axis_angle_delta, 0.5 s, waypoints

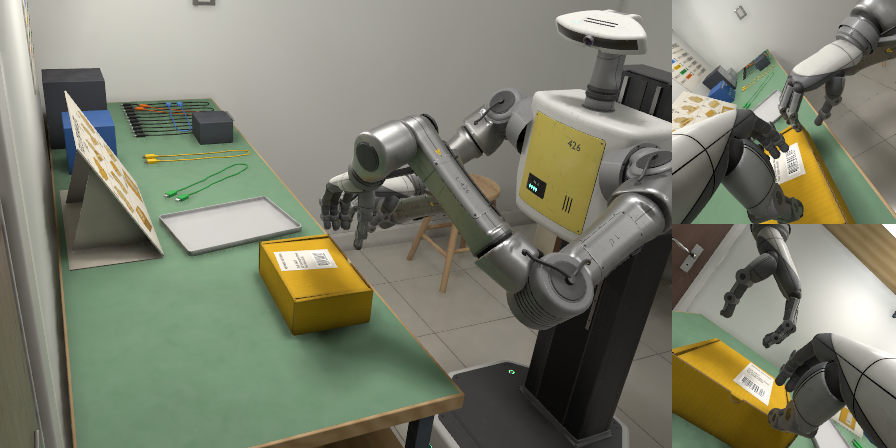R 586 -49 925, 57 -2 -82, 82 -2 57, 30, tips 15 27 134, 25 73 135, 6 74 135, -11 75 132. L 643 47 969, 0 0 -100, -6 100 0, 63, tips 12 -11 134, 25 -91 135, 7 -91 135, -11 -91 131. Base. Camera 1116 1000 1510, -38 -81 -44, -92 39 7

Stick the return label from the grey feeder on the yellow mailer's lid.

right position: 4.9 -5.8 4.7; rotation: 0.04 1.00 -0.07 2.8; gripper: 3.0; thumb: -0.1 0.0 0.0; index: 0.0 -0.1 0.0; middle: 0.0 0.0 0.0; ring: 0.0 -0.1 0.0
left position: 0.7 8.8 2.7; rotation: 0.71 0.70 -0.07 0.4; gripper: 6.9; thumb: -0.1 0.3 0.0; index: 0.0 -0.2 0.0; middle: 0.0 -0.3 0.0; ring: 0.0 -0.3 0.0
base: 0.0 0.0 0.0
